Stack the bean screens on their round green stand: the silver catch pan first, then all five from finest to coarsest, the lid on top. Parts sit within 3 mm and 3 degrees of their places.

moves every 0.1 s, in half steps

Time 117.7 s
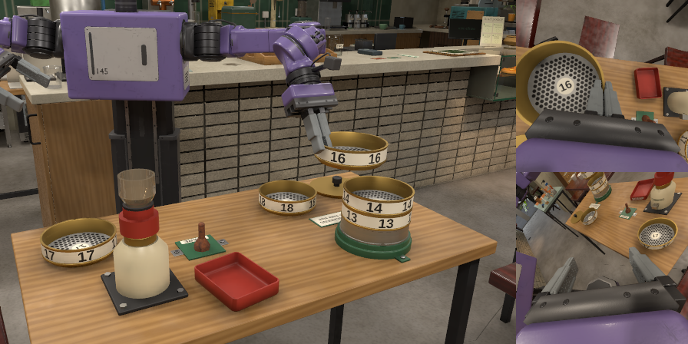C520 R380551520585552497477533408094e282518589 L534568478524581446409500459006e532524591

L607558495501494498500
L583560497
L550556498
L523546501
L507536503
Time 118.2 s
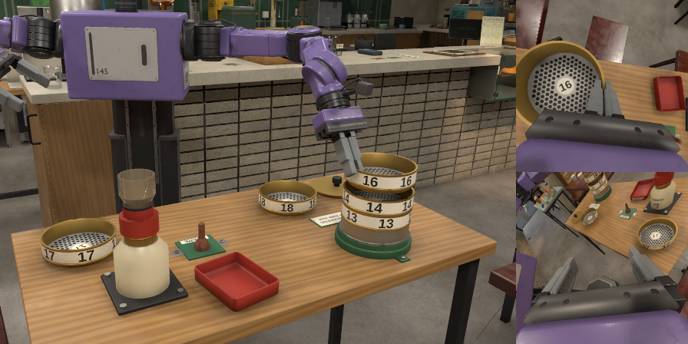C520 R380551520585552497477533408094e282518589 L547580477525581447410500457006e532528590

L499526502
L499520502
L498516499
L500512500
hold
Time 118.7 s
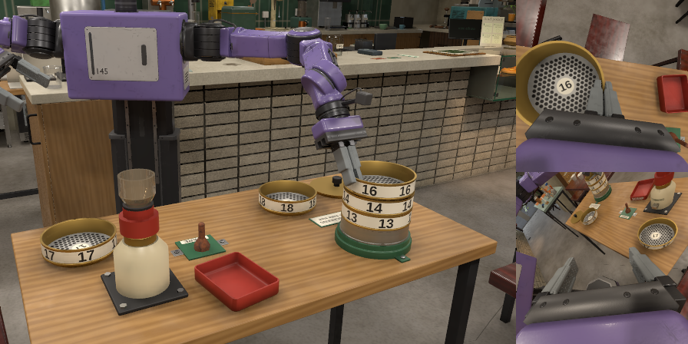C520 R380551520585552497477533408094e282518589 L548584477525581447410500457006e532529590

hold
hold
hold
L499498502500500500519
hold
hold
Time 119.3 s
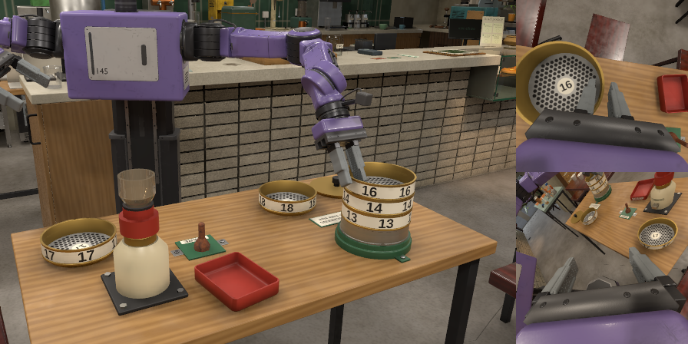C520 R380551520585552497477533408094e282518589 L547584478525581447410500457025e532529590

L500500500
hold
hold
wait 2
L500478500
L496456500
